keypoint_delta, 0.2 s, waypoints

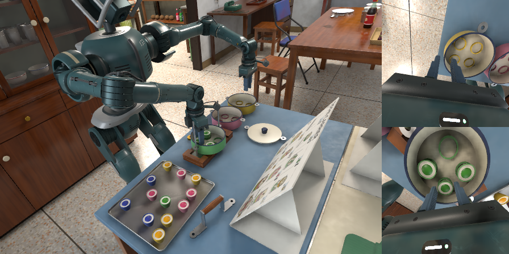R -34 608 784, 0 100 0, 43 0 -90, 42. L 233 578 1142, -1 100 -1, -60 -1 -80, 27. Base. Camera 667, -6 57 82, 99 11 0

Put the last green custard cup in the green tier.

R499425500502500500503500500 L500499499 B499500500
